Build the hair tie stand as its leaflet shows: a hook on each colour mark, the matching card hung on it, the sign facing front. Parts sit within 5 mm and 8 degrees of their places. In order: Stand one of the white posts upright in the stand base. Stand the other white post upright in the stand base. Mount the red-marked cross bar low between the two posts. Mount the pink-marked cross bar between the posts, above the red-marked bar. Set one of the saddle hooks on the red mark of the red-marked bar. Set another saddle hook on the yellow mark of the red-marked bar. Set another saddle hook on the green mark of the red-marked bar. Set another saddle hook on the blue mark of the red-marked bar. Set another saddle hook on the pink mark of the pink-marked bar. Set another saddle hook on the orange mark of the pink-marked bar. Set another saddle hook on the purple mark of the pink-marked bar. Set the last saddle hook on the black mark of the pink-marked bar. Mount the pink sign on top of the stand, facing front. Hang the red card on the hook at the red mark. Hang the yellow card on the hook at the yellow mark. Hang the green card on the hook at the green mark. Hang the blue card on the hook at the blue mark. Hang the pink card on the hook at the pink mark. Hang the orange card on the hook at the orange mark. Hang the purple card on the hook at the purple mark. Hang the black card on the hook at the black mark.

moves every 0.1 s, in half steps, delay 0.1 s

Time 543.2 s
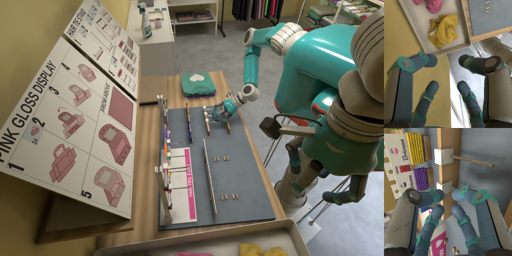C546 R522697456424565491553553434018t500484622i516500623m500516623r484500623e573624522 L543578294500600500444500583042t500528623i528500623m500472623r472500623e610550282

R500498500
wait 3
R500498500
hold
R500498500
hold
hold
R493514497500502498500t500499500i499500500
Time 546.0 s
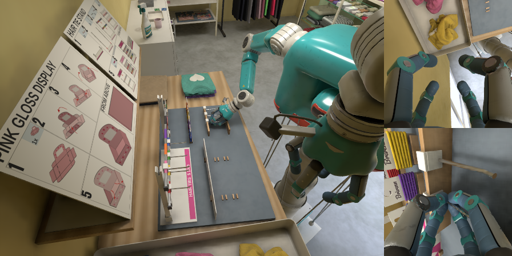C546 R518705455426566492554552433004t500492624i509500625m500509624r492500625e571630518 L543578294500600500444500583042t500528623i528500623m500472623r472500623e610550282

Rt500505498i493500496m500491496r506500496
Rm500492496
Rt500504498
Ri493500496
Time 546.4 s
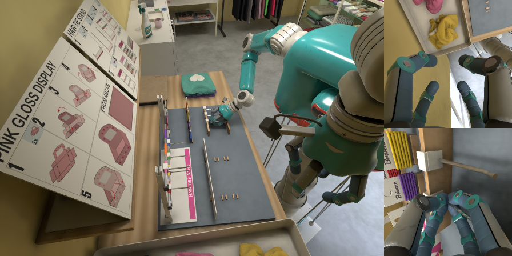C546 R518705455426566492553552433002t500493623i508500624m500508624r492500624e571630518 L543578294500600500444500583042t500528623i528500623m500472623r472500623e610550282

hold
Rt500505497m500491495r507500496
R502492500499500506500
R502484500498500513500i492500496
R502478502499500516500
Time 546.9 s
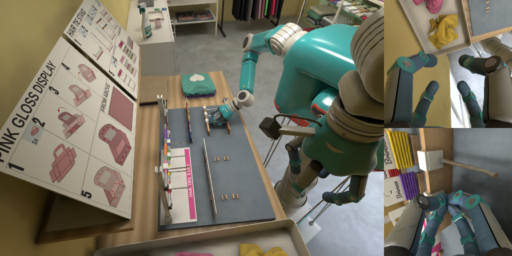C546 R518704454424565492553553433001t500493623i508500623m500507624r493500623e572631518 L543578294500600500444500583042t500528623i528500623m500472623r472500623e610550282

R502476502500500518500i492500496
R502476500498500519500
R504476499498500519500t500505497i491500495m500491495r507500496
R504478501499500516500t500506497
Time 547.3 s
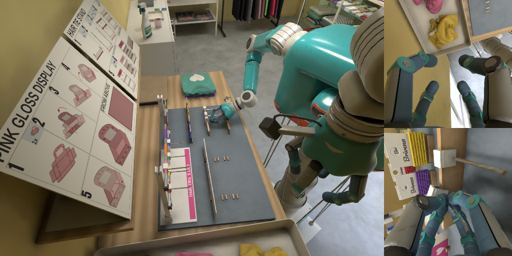C546 R518700455417555491545558433000t500493623i508500623m500507623r493500623e577632519 L543578294500600500444500583042t500528623i528500623m500472623r472500623e610550282

R504482501498500513500
hold
R500494500
R500496500500500502500
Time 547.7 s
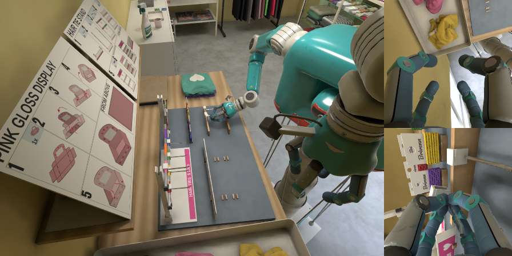C546 R518696455412547491540561432000t500493623i507500623m500507623r494500623e580632519 L543578294500600500444500583042t500528623i528500623m500472623r472500623e610550282

R500498500
hold
hold
hold
R494486483
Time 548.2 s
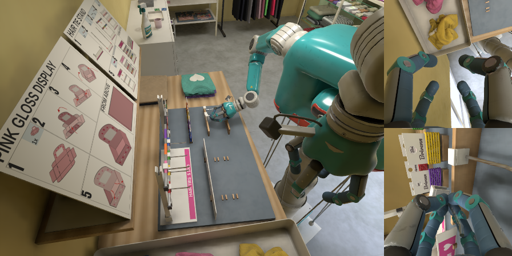C546 R518696455412546491539562432000t500493623i507500623m500507623r494500623e580632518 L543578294500600500444500583042t500528623i528500623m500472623r472500623e610550282

R490474463502500502500
R484460440507500505500
R480450424507500505500
R480442414507500505500e470560451
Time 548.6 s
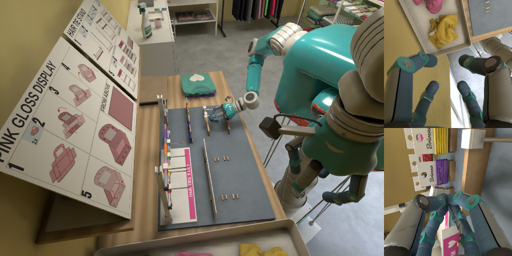C546 R516691447411545492538564434000t500493623i507500623m500507623r494500623e578637515 L543578294500600500444500583042t500528623i528500623m500472623r472500623e610550282

R480440410507500505500
R479440408507498505500
R482440410507498505500i491499495m501492496r506499497
R482438410509500506500
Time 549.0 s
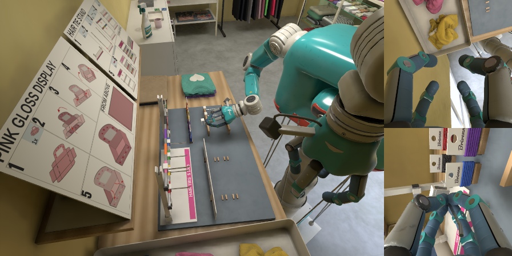C546 R511679428409542494536569437000t500493623i507500623m500507623r494500623e571651502 L543578294500600500444500583042t500528623i528500623m500472623r472500623e610550282

R482438410509500506500
R482438410507500505500
R482440410507500505500
R480438410507500507500e463530379
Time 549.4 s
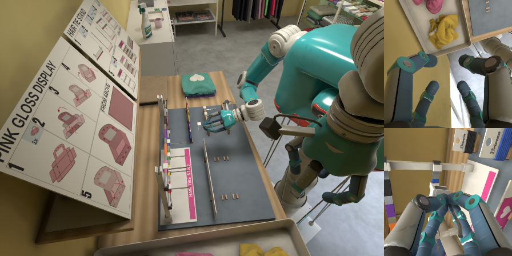C546 R507666409408539497533574442000t500493623i507500623m500507623r493500623e562664480 L543578294500600500444500583042t500528623i528500623m500472623r472500623e610550282

R480440410507498507500e492528373
R478440413509498504500e501518373
R476440413509500504500e497504374
R474440411507500507500e490490380
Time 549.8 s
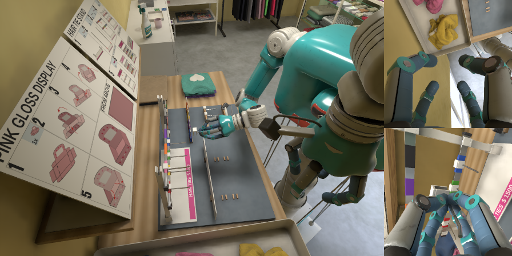C546 R502653389406535499530579447000t500493623i507500623m500507623r493500623e558670453 L543578294500600500444500583042t500528623i528500623m500472623r472500623e610550282

R470442412507500507500e476478391
R465446417507500505500
R458452425507500505500
R446470448
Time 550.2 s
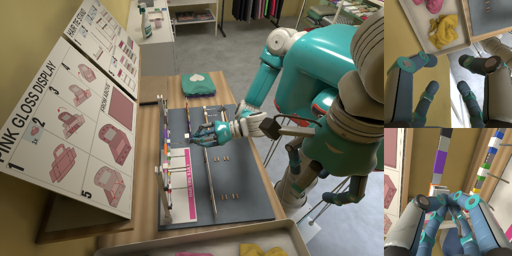C546 R495641370405531502527583451000t500493623i507500623m500507623r493500623e553665428 L543578294500600500444500583042t500528623i528500623m500472623r472500623e610550282

R437488470502498502500
R443500489
R456502497
R477500499
